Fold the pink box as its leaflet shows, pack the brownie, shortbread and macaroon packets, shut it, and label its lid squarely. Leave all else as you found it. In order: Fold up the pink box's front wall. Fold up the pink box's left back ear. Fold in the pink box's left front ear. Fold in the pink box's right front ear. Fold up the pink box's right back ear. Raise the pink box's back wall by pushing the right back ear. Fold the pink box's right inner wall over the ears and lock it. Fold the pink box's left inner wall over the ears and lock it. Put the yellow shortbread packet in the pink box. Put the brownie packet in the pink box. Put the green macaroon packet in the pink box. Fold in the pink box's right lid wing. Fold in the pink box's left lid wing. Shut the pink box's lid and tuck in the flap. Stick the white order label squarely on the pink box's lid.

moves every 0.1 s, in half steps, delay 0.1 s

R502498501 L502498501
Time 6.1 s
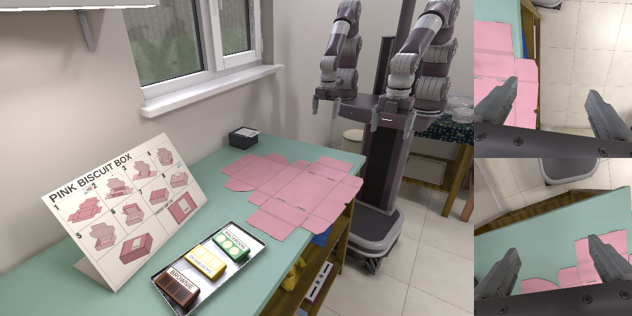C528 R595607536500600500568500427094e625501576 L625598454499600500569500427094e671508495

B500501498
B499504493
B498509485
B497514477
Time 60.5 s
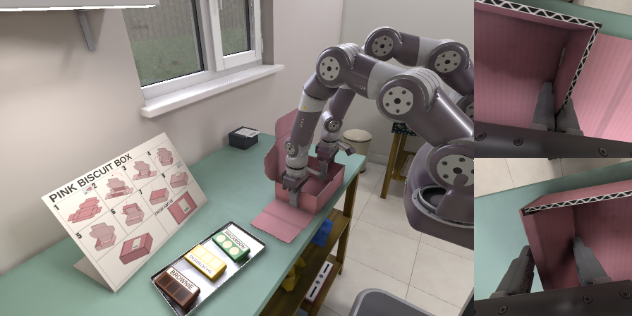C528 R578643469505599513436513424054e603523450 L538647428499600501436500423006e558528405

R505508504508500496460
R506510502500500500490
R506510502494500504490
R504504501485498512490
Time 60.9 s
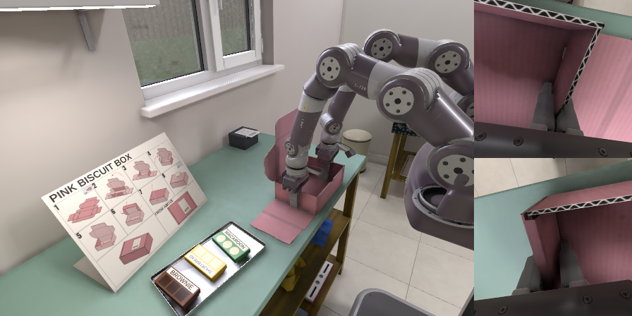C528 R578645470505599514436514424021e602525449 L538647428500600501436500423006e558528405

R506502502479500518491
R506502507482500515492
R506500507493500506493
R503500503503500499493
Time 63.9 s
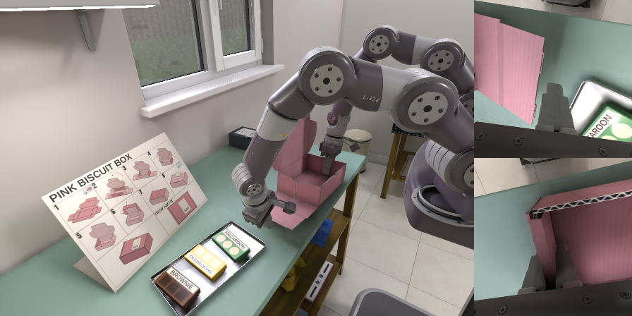C528 R580645471486599492436485424013e608523460 L510635391520592533440538429000e536524364

R500496500490500509500 L526502527
L527500529
L520498520
hold
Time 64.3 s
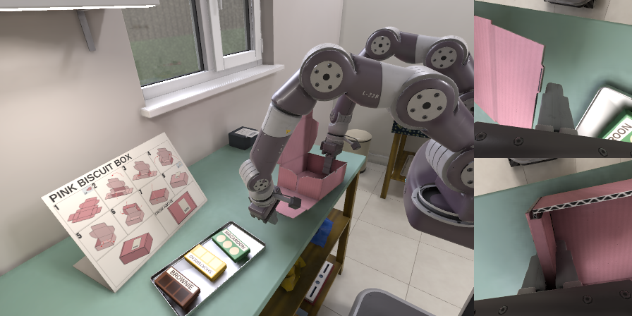C528 R580645471482597487437478425013e612524463 L515635396520592532440538429000e537523368

hold
hold
hold
R502498501
R504498501 L504498500
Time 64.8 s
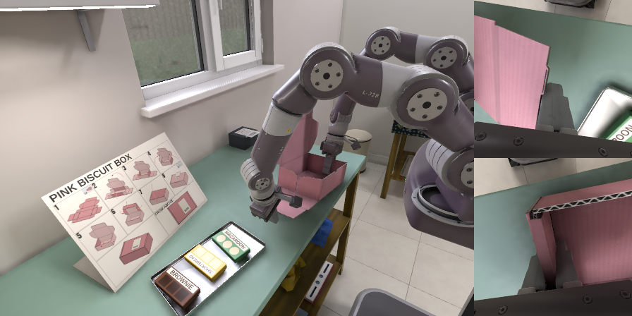C528 R580645471482597487437478425013e612524462 L515635397520592532440538429000e538523368

hold
Le493494506
hold
hold
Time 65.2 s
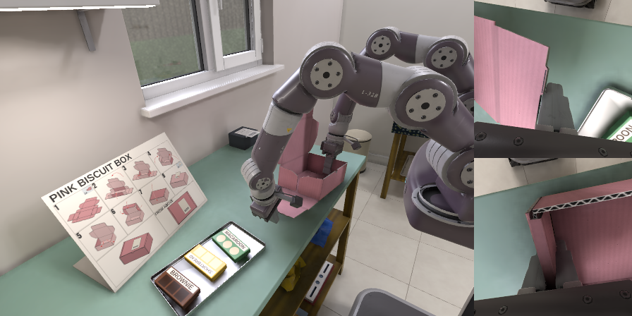C528 R580645471482597487437478425013e612524463 L515635397520592532440538429000e538522368

R503500499506500496500 L507496505
R501504498512500490500 L511494511
R499504497516500487500 L514490514
R499506497516500487500 L516486514
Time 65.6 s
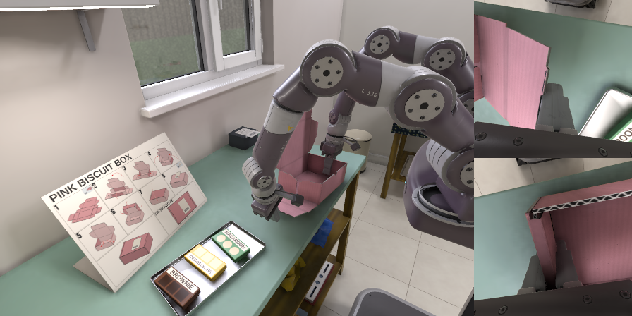C528 R580645471487599493436486424013e610524461 L516635398520592532440538429000e538522369

R497510497515500488500 L518478520
R498512495513500488500 L521470525497500501525
R498512495509500493500 L522460527497500503500
L526454529494500504533
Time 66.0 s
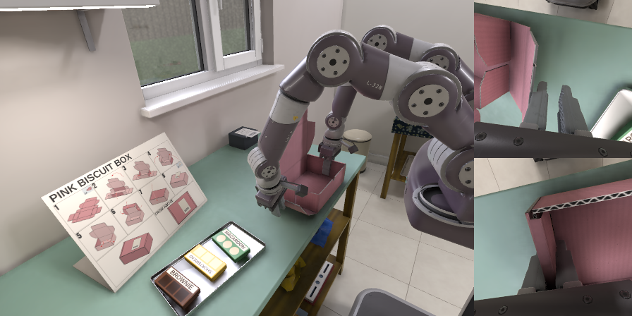C528 R579645471496600503435500424013e604523457 L520630402519593531440537429025e541518372

R501512498 L530454535491500507500
L536460541487500512526
L539472544484500513500
L542482548482500515516
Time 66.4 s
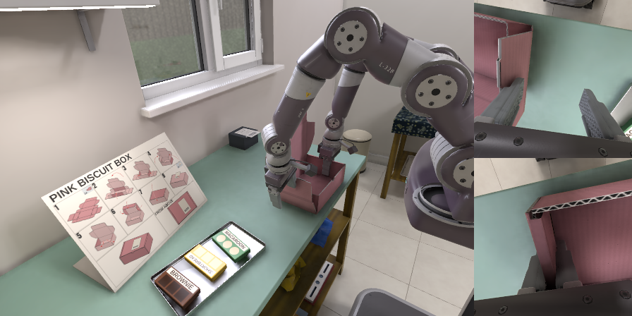C528 R579645471496600504435500424013e604523456 L526621410513596525438527426078e551510376

L545496551482502515500
L548506554482502515500
L547518556482500515500
L546528554484500513500
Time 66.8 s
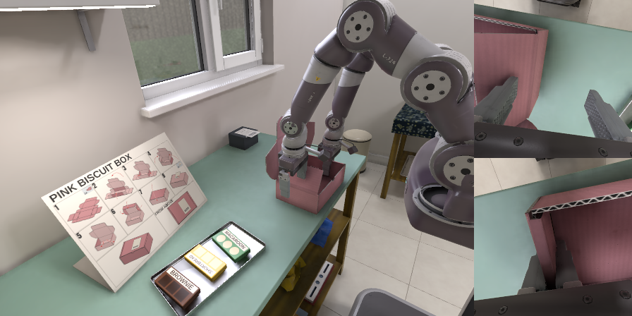C528 R579645471496600504435500424013e604523456 L535621420503599511436510424093e561506386

L541540545490500509500
L530550535493500506500
L518554520
L508554507497500501493
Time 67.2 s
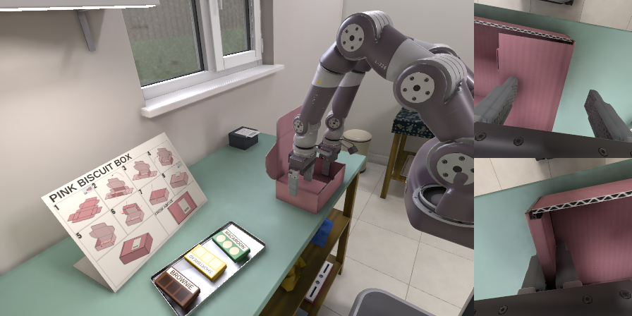C528 R579645471496600504435500424013e604523456 L542630429496600504435500424094e566512398

L504550495496500505500
L502544490493500508484
L499536487487500512500
L493528485482500515482
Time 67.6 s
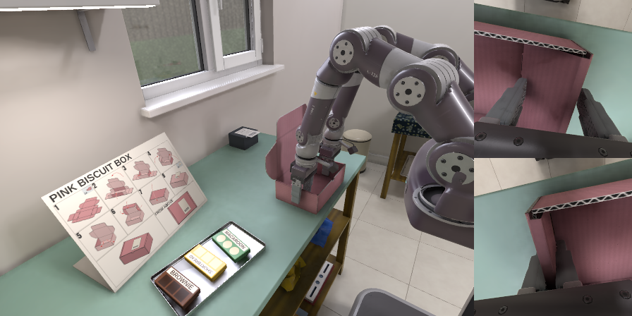C528 R579645471495600504435500424013e604523456 L543640428493600500435495424071e565520404

L492518488484500513500
L493510491488500510460
L496506494493500506460
L499510497499500502490
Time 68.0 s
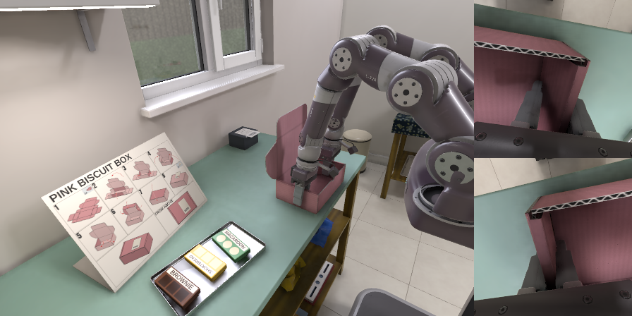C528 R580645471496600504435500424013e604523456 L541643425486599491436484425019e566524407

L502510505506500496491
L501506503512500490478
L499504502519500484500
L496504499518500485500
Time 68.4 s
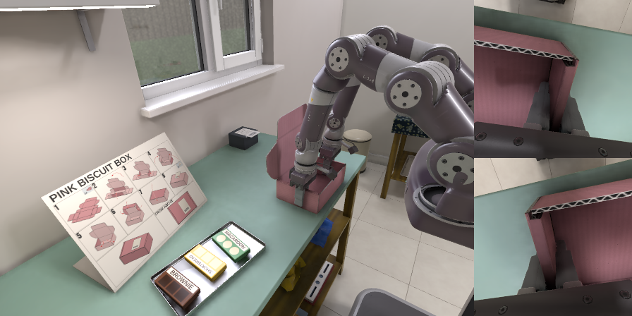C528 R579645471496600504435500424013e604523457 L542644426494600500436497423013e562523405

L494504498506502496500
L494504498499500504500
hold
L498502499502500501500
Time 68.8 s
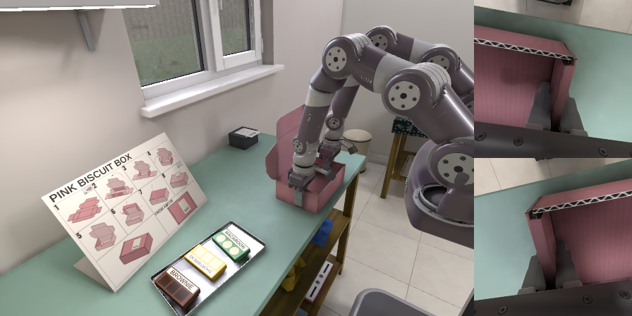C528 R579645471495600504435500424013e604523456 L542644426496600503435500424012e560523403

hold
hold
R509504499490500486509 L501502498489500489509
R513498499483500472500 L506502496478500479500
R516498497477500464509 L510502491468498471500
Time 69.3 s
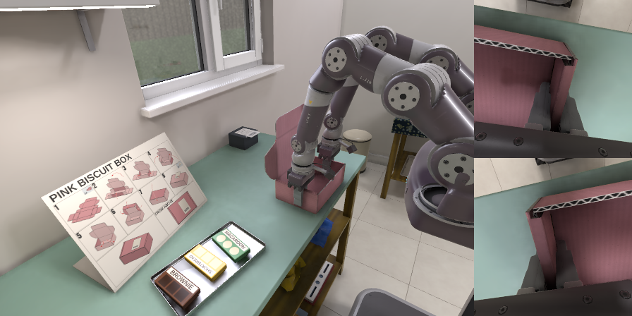C528 R580645470501600500435500424014e603523457 L542644426500600499435499424013e560523404

R514496497475500463500 L508500490466498470509
R515498495477500464509 L507500488466498472500
R515502493479500464500 L507504488469498474509
R511518493483500470500 L506520489476498478500
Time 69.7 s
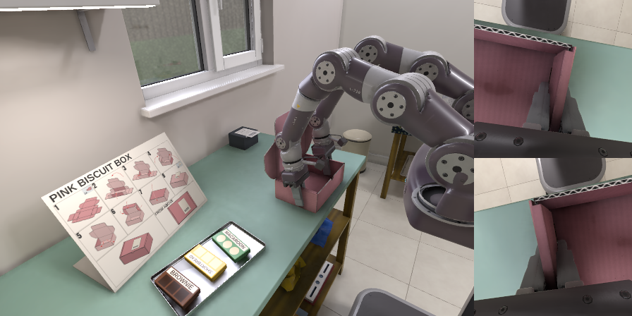C528 R581644470524596484435503424015e600529460 L543644424520596478436496424015e556530407

R508530496486500480500 L505532493485498484500
R506532500493500489509 L502530494490500492509
R506526500497500490511 L502526494491498495510
R508524501499500487500 L500524494489498494500
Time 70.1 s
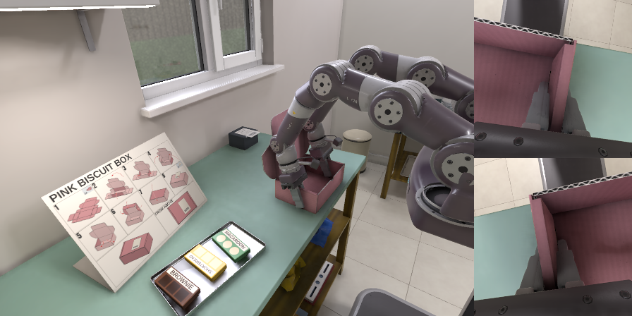C528 R582646469531593479436504424026e598537462 L543646424525593473435495424026e554537409

R508522501497500484500 L501522492485498494500
R509520499
R508516496493500489506 L505516493490500492506
R506500496496500500500 L506500496502500494500
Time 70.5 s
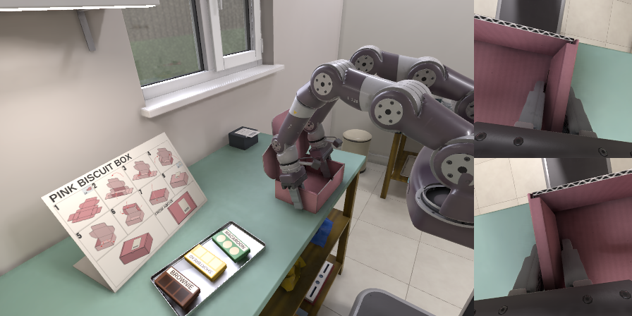C528 R582646470532593483436508424032e597537461 L543646424522593471436492424032e555537410

R505482493501498515500 L509482499515502501500
R504466489505498526500 L511466500524502509500
R504454489512500530500 L511454498530500517500
R505454491519500530500 L508452496528500523500
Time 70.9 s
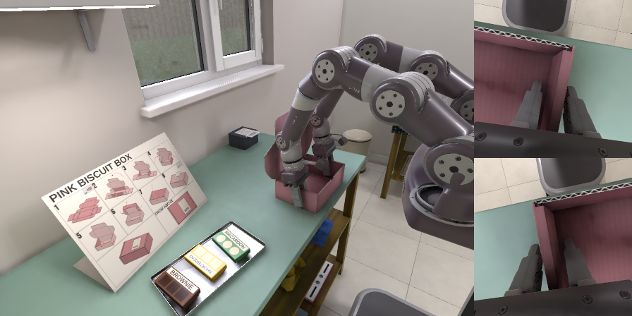C528 R582642469518597486436501423032e601528459 L543642424516597484435498424032e557529406

R501458496522500527500 L503456499523500524500
R500474500515500518500 L500472500515500516500
R500490500
hold
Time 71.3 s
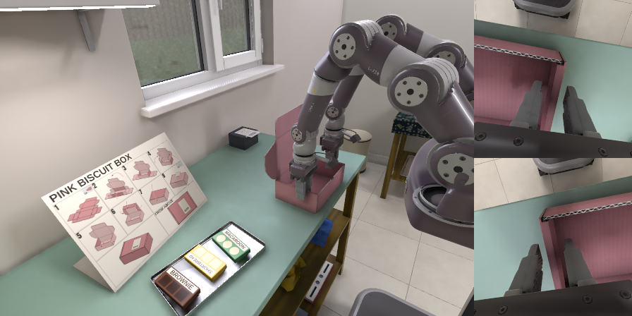C528 R582635468502600498436500424032e608516454 L544635424502600498436500423032e563516400

hold
L503500499
hold
R503500497 L503500497
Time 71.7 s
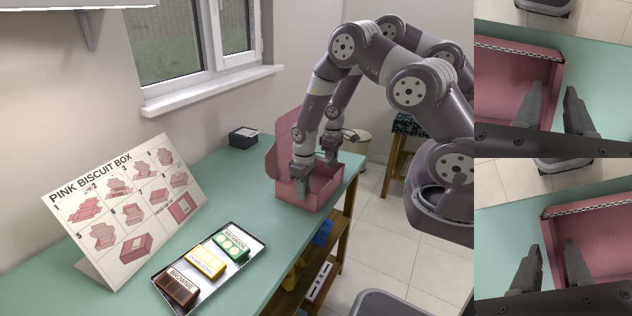C528 R582635469502600498436500424032e608516454 L544635424503600498436500423032e563516400

hold
hold
hold
R501498498 L503498499
R501490498e498494499 L503490499e499494502
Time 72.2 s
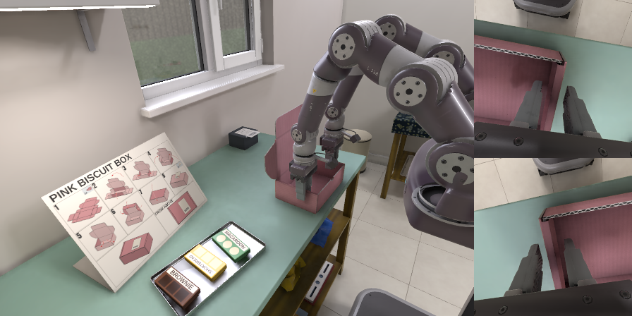C528 R582636469502600498436500424032e608516454 L544635424503600498436500423032e563516400

R503476499e498480499 L501478498e499480502
R503462499e499464502 L501462498e499466502
R503450499e500456500 L501450498e501454498
R501444498e503450497 L503444499e503450497
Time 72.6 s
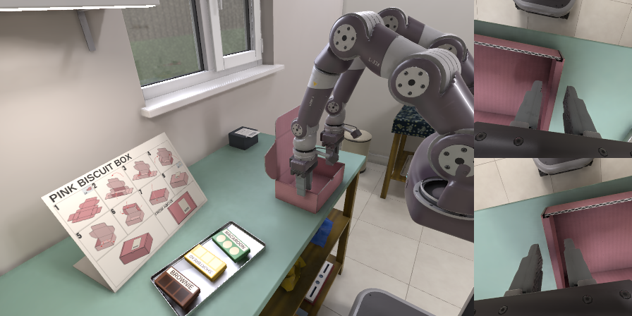C528 R582630468502600498436500424032e608511454 L544629424503600498436500423032e563512400

R501450498e501454498 L503450499e501454498
R503456499e498458499 L501454498e500458500
R503458499e497460501 L500458500e497460501
R501458498e497460501 L500458500e499460504
